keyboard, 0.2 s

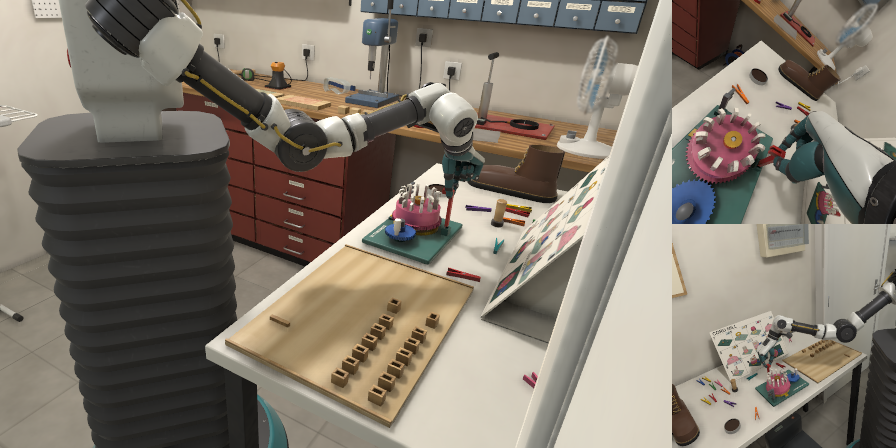R 291 406 1017, 1 100 1, 57 -1 82, 0, tips 15 36 124, 16 57 125, 7 45 63, -10 43 56, -22 42 51. Base. Camera 535, 2 45 90, 100 -5 0

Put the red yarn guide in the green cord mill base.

> f5 x1
